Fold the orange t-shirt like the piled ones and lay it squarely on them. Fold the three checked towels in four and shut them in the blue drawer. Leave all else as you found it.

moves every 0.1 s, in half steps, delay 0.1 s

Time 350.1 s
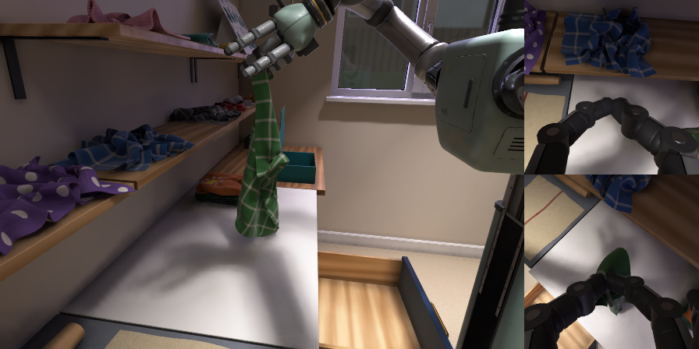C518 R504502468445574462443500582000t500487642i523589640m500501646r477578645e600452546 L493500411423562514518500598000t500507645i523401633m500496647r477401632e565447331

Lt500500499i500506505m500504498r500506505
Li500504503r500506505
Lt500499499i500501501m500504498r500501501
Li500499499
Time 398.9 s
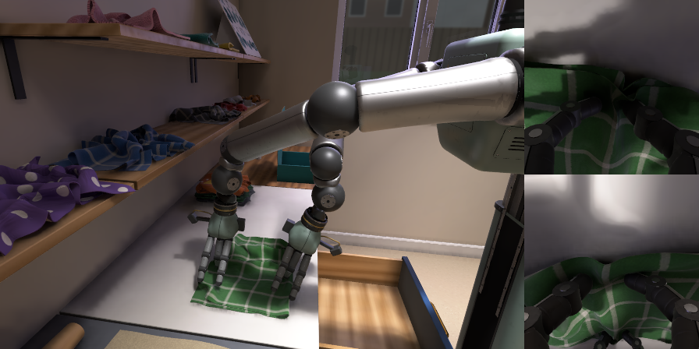C518 R518625424463592508482501402027t500474645i523603629m500518646r477603629e555525482 L476623431494600501518500598017t500519645i523398629m500484646r477397629e533518390

Rt500505500m500496500 Lt500495500m500505500
Rt500505500m500496500 Lt500495500m500505500
Rt500505500m500496501 Lt500494500m500505500
Rt500506500m500496501 Lt500494500m500503500
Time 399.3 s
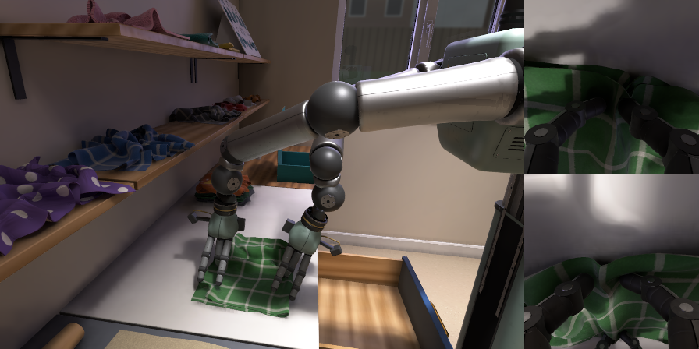C518 R518625424463592508482501402022t500475645i523603629m500514646r477603629e555524482 L476623431494600501518500598009t500515645i523398629m500488647r477397629e533518390

Rm500495500 Lt500493499m500501499
Rt500506500m500495500 Lt500493499
Rt500506500m500495500 Lt500492497i500500501m500511496r500501501
Rm500495500 Lt500482490i500502502m500530485r500505504
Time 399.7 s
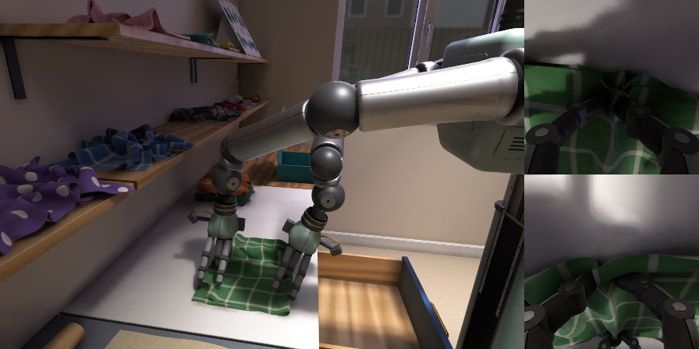C518 R518625424463592508482501402014t500478645i523603629m500509647r477603629e555524482 L476623431494600501518501598005t500510646i523398629m500487647r477397629e533518390

Rt500506500m500495500 Lt500473482i500506505m500543470r500506505
Rt500506500m500495500 Lt500471480i500506505m500545465r500506505
Rt500506500m500495500 Li500506505r500506505
Rt500507498i500499501m500491496r500499501 Li500506505r500506505
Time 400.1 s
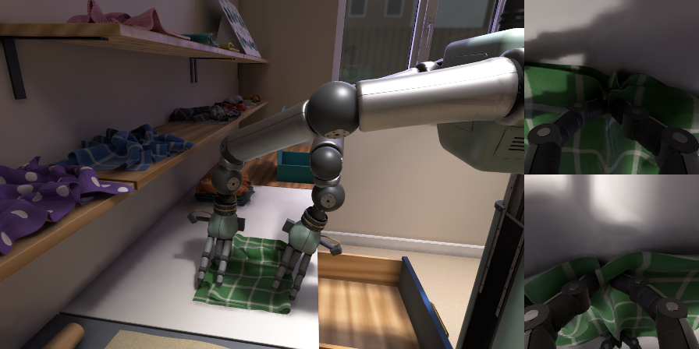C518 R518625424463592508482501402007t500481646i523603629m500505647r477603629e555524482 L476623431494600500518501598000t500507644i523402633m500490646r477403633e533518390

Rt500520491i500496503m500472483r500495504 Li500507505r500507505
Rt500531483i500494505m500459467r500494505 Li500507504r500507504
Rt500533480i500494505m500456461r500494505 Li500507504r500505503
Rt500532481i500494505m500457462r500494505 Li500507504r500506503
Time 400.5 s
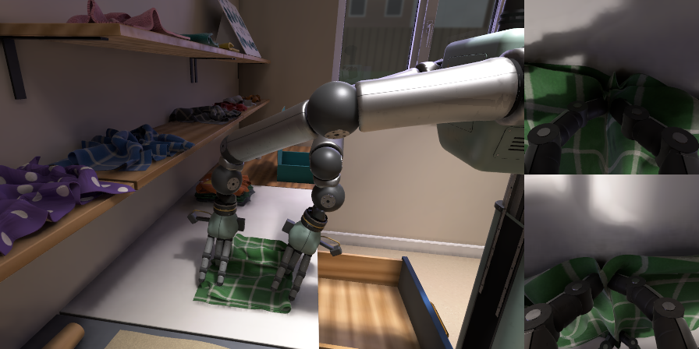C518 R518625423463592508482501402000t500485644i523599632m500502646r477599632e555525482 L476623431494600500518501598000t500507644i523410639m500490646r477411640e533518390

Ri500494505r500494505 Li500507504r500506504
Ri500493505r500493505 Li500507504r500506503
Ri500493505r500493504 Li500506503
Rr500494504 Li500505502r500501500
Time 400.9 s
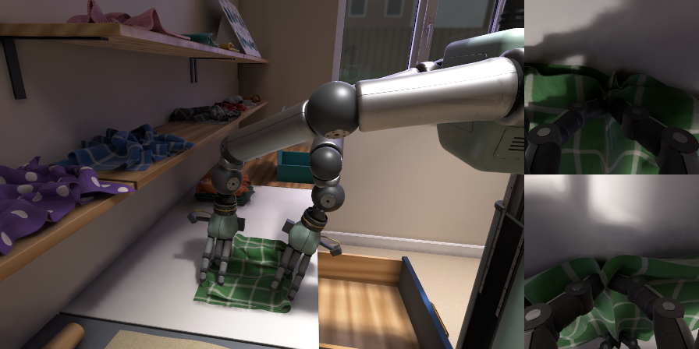C518 R518625423463592507482500402000t500485644i523593638m500503646r477592638e555525482 L476623431494600500518501598000t500507644i523418643m500490646r477417643e533518390

Ri500496502r500493504 Lr500502501
Ri500498501r500493504 Lr500503501
Ri500497502r500496502
Ri500495503r500497501
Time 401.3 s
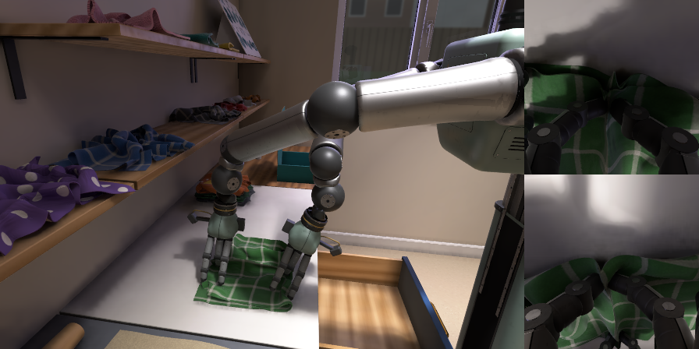C518 R518625423463593507482500402000t500485644i523589640m500503646r477584643e555525483 L476623431494600500518501598000t500507644i523423645m500490646r477421645e533518390

Rr500498501
Ri500497502r500497501
Ri500496502r500497501
hold
Ri500497502
Ri500495503
hold
Ri500497502
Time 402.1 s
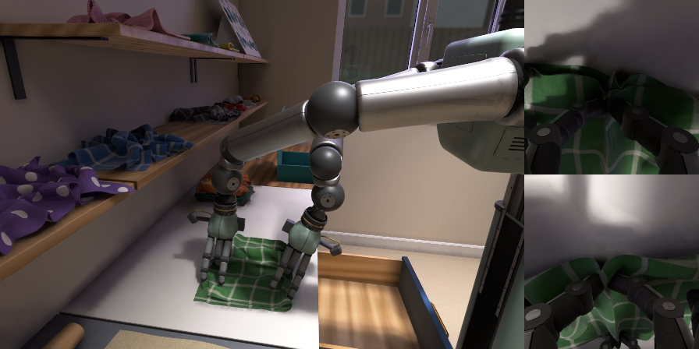C518 R518625423463593506482500402000t500485644i523588641m500503646r477578645e555525483 L476623431494600500518501598000t500507644i523423645m500490646r477422645e533518390

Ri500496502
hold
Ri500497502
Ri500495503
hold
Ri500497502
Ri500497502
hold
Ri500498501
R502504502 L504500499
R504496501 L504492499
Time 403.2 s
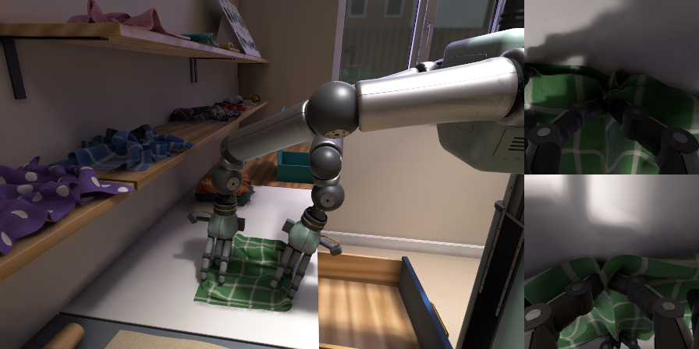C518 R518625424463593506482499402000t500485644i523588641m500503646r477578645e555525483 L476623431494600500518501598000t500507644i523423645m500490646r477422645e533518390

R502484502i500497502 L504482499
R502472502i500496502 L504470501
R502462502t500527485m500462470r500498501 L504462501
R505458503t500522490i500496502m500468479r500495502 L504458499
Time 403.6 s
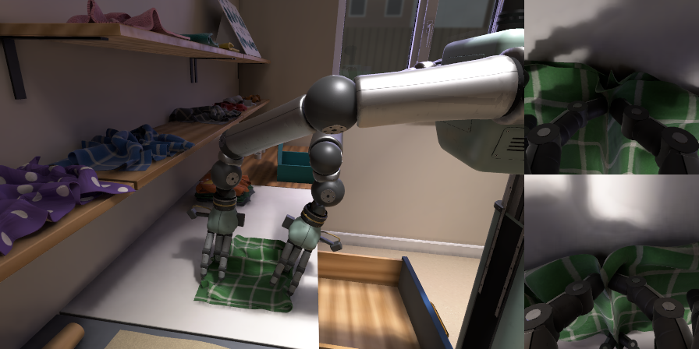C518 R518621424463593507482500402000t500485644i523584643m500503646r477578645e554523483 L476619431495600500518500598000t500507644i523423645m500490646r477422645e532515388

R502456502t500516494i500495502m500476486 L504456499
R502454502i500496502m500477487r500499500e493460497 L504454501
R502452502r500502499e492444493 L502450502
R504450499t500516493i500498501r500503499e494436491 L504448499
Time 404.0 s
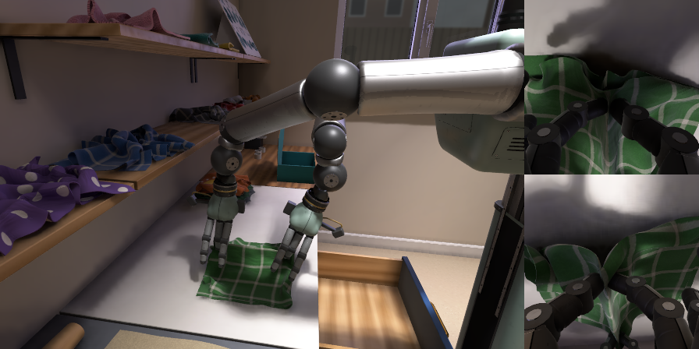C518 R518612424463593507482500402000t500485645i523579645m500503646r477574646e553516484 L476609431495600500518501598000t500507644i523423645m500490646r477422645e531509385

R504448501i500499500m500476486e497440495 L506448499
R506448501e499442494 L506448501
R509450502500498500500r500501500e501440496 L506450501500498500500
R511452502500494500500e502448502 L510450498500494500500
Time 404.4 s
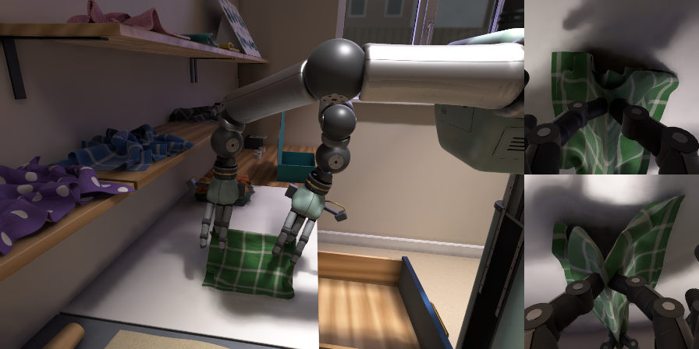C518 R519600423463593507482500402000t500485645i523578645m500503647r477577645e552503483 L476598431494600501518500598000t500507644i523423645m500490646r477422645e531501382

R517448502500490500500e505440505 L515446495500492500500
R526446505500490500500e506444511 L521446491500490498500
R530450508502490500500e506458519 L526450490500488500500
R531456510500488498500e505468523 L528454488500488500500e505466474
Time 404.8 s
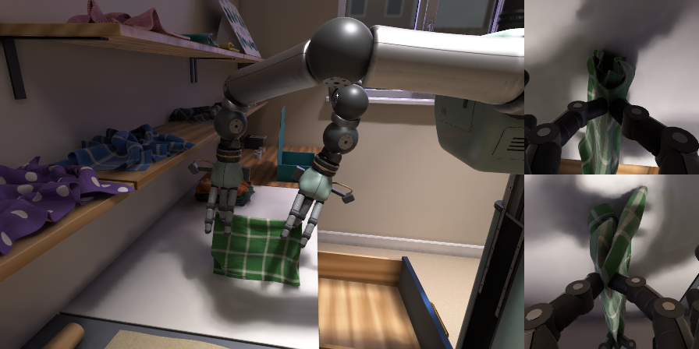C518 R522589424462593504489500401000t500485645i523578645m500503647r477578645e553490484 L480587429495600500512500599000t500507644i523423645m500490646r477422645e531495378

R527468510500486498500 L528466486500486500500e504466481
R523478511500484500500 L526478488500484500500e504478481
R521484512500480500500 L526484488500480500500e502486483
R519488512500476500500 L526488486500476498500e503484487
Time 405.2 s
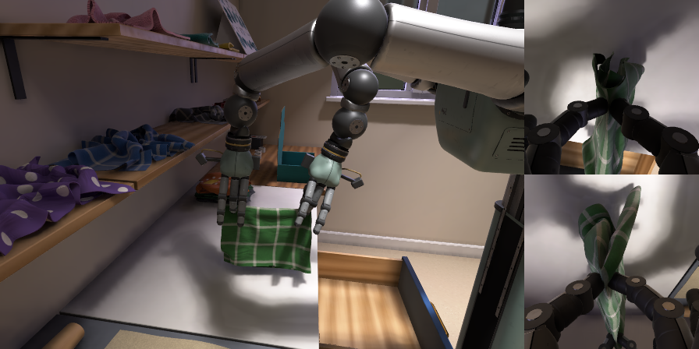C518 R528583426463593500500500400000t500485645i523578645m500503647r477578645e554483489 L485580426494600500500500600000t500507644i523423645m500490646r477422645e532488371

R518490515500474500500 L525490484500474500500e503486485
R516492517500474500500 L525490484500474500500e502492483
R516492517500474500500 L525492484500474500500e503492485
R516492517500474500500 L523492483500474500500e504488483
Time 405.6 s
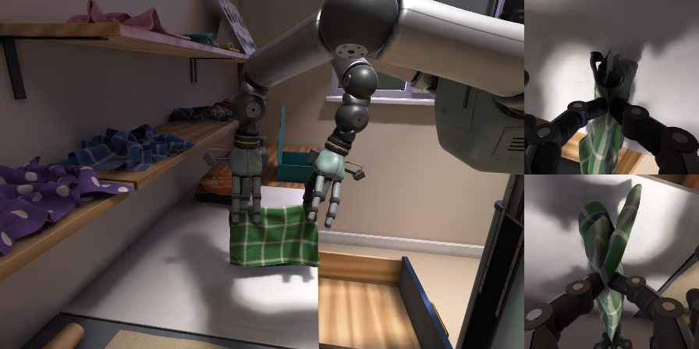C518 R531581429463593493520500402000t500485645i523578645m500503647r477578645e555481497 L490578423495600498480501598000t500507644i523423645m500490646r477422645e532484366

R516492517500474500500e506512548 L524494480500474500500e504488481
R514494519500474500500 L526494480500476500500
R513496522500474500500 L524494480500474500500
R511496520500476500500 L524494480502474500500e504494481
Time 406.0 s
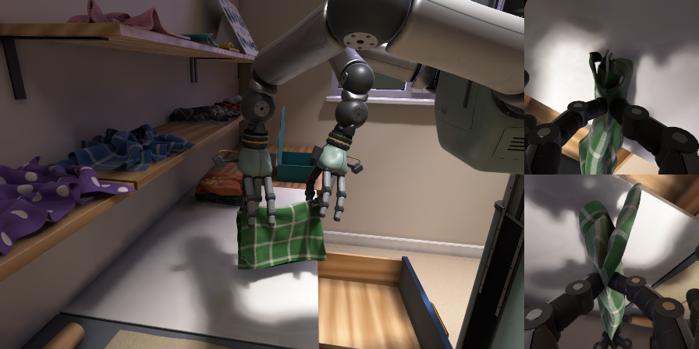C518 R534580433466593486539500408000t500485645i523578645m500503647r477578645e557482508 L495577418495600497462501592000t500507644i523423645m500490646r477422645e534482361

R511496520500478500500 L524496478500476498500e507484484
R510498518500478500500 L520496481500480498500e506488489
R505498515500482500500 L517498486500484500500
R505498511500488500500 L512498489500488500500
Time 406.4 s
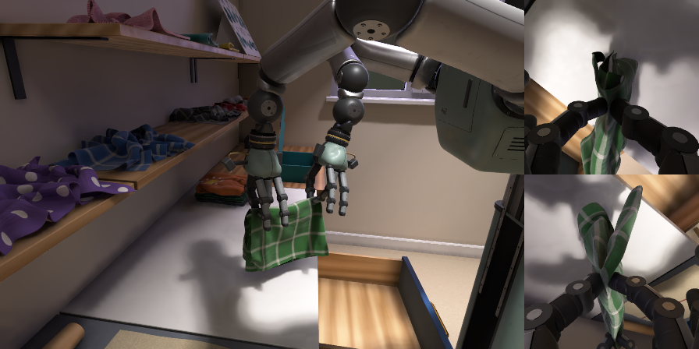C518 R535580437468593480554500416000t500485645i523578645m500503647r477578645e560482517 L499577414496600497446501584000t500507644i523423645m500490646r477422645e535479356

hold
hold
hold
hold
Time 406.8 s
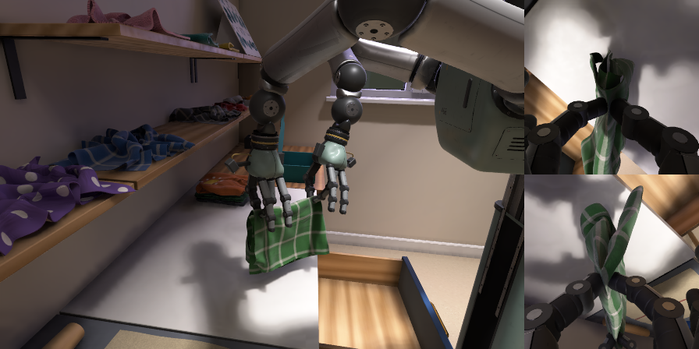C518 R536580438469593479557500418000t500485645i523578645m500503647r477578645e561483520 L500577413496600497443501582000t500507644i523423645m500490646r477422645e535479355

hold
hold
hold
hold
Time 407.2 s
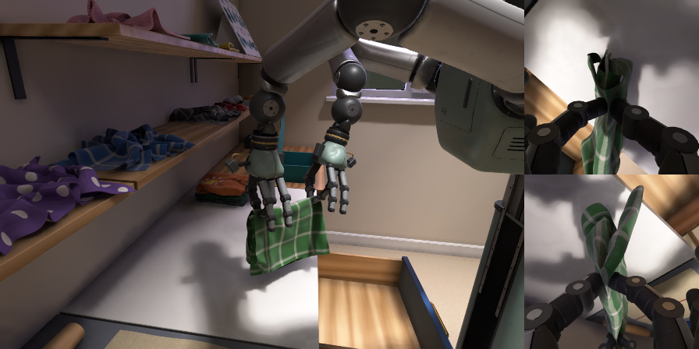C518 R536580438469593479557500418000t500485645i523578645m500503647r477578645e561483519 L500577413496600496443501582000t500507644i523423645m500490646r477422645e535479355

hold
hold
hold
hold
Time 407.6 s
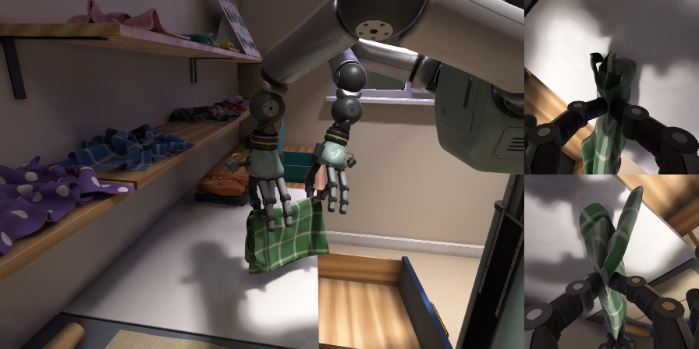C518 R536580437469593479557500418000t500485645i523578645m500503647r477578645e561483519 L500577413496600496443501582000t500507644i523423645m500490646r477422645e535479355

hold
hold
hold
hold
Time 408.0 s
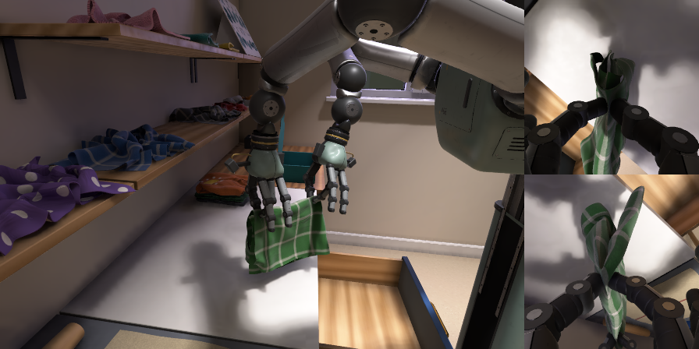C518 R536580437469593479557500418000t500485645i523578645m500503647r477578645e561483519 L500577413496600496443501582000t500507644i523423645m500490646r477422645e535479355

hold
hold
hold
hold
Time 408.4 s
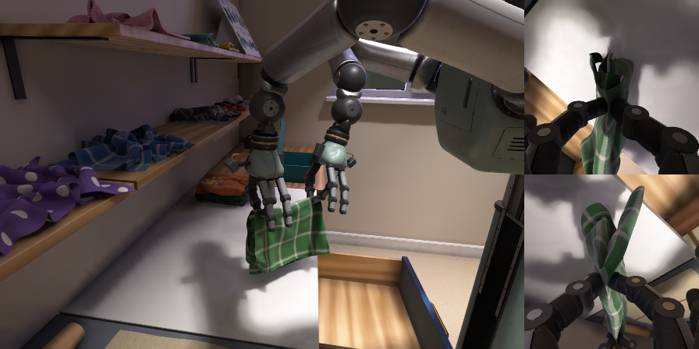C518 R536580437469593479557500418000t500485645i523578645m500503647r477578645e561483519 L500577413496600496443501582000t500507644i523423645m500490646r477422645e535479355

hold
hold
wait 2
R505498503500496500500 L512498497500496502500
R508498507500490500500 L521498493500490502500
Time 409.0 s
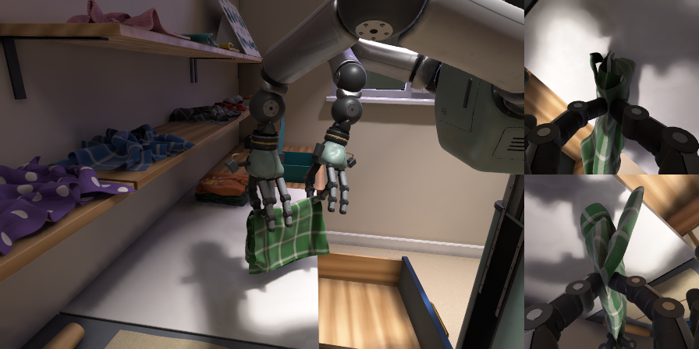C518 R536580437469593479557500418000t500485645i523578645m500503647r477578645e561483519 L500577413496600496443501582000t500507644i523423645m500490646r477422645e535479355

R512498510500484500500 L530498489500484500500
R515500511500482500500 L538498486500482500500
R517500513500478500500 L544500484500478500500e506494482
R517500513500474500500 L548498483500474500500e511480483
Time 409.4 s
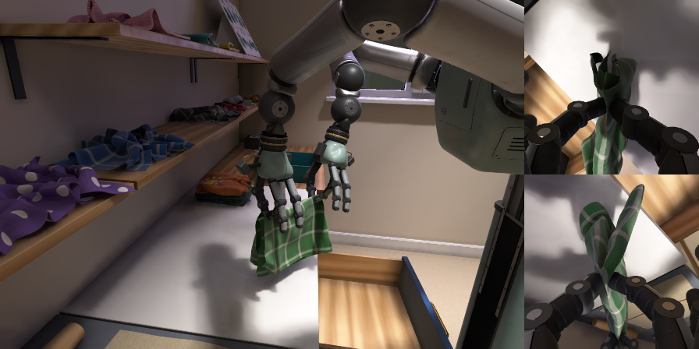C518 R538580439472593476565500424000t500485645i523578645m500503647r477578645e562483524 L506577411496600496435500576000t500507644i523423645m500490646r477422645e536480351

R517500513500474500500 L550498483500474500500e509486484
R519500510500474500500 L548500485500476500500e506498480
R518500508500474500500 L546500486500474500500e504504481
R516500509500476500500 L546500486502474498500e505504485
